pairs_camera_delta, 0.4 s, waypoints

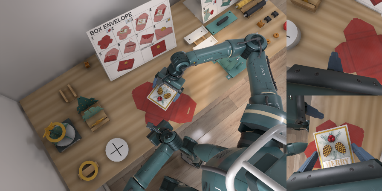R 101 -17 981, -20 56 81, -81 -56 19, 107. L 36 152 1009, -40 -13 91, 71 -67 21, 0. Base. Camera 1871, 0 -30 -96

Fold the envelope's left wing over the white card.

R: position x=+4 y=+25 z=+31 rotation rx=-0.1 ry=-4.3 rz=-12.5 grip=-6 | L: position x=+0 y=+0 z=+0 grip=+1 | base forward=+0 left=+0 turn_left=+0.0
